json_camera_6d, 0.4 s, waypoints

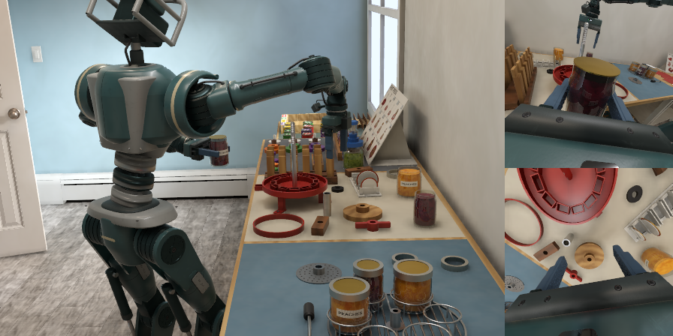R 269 -54 1927, 5 96 29, 57 -26 78, 86. L -108 -58 2091, 89 17 -42, -45 27 -85, 65. Base. Camera 699, -5 -96 -28
{"right": {"position": [0.269, -0.054, 1.927], "rotation": [-0.823, -0.125, 0.554, 0.565, -0.263, 0.782], "gripper": 0.086}, "left": {"position": [-0.108, -0.058, 2.091], "rotation": [0.028, -0.948, -0.316, -0.451, 0.270, -0.851], "gripper": 0.065}, "base": [0.000, 0.000, 0.000]}

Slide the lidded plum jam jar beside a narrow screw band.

{"right": {"position": [0.268, -0.054, 1.929], "rotation": [-0.824, -0.123, 0.554, 0.565, -0.262, 0.782], "gripper": 0.086}, "left": {"position": [-0.108, -0.058, 2.093], "rotation": [0.030, -0.948, -0.316, -0.442, 0.270, -0.855], "gripper": 0.055}, "base": [-0.028, -0.019, -0.021]}
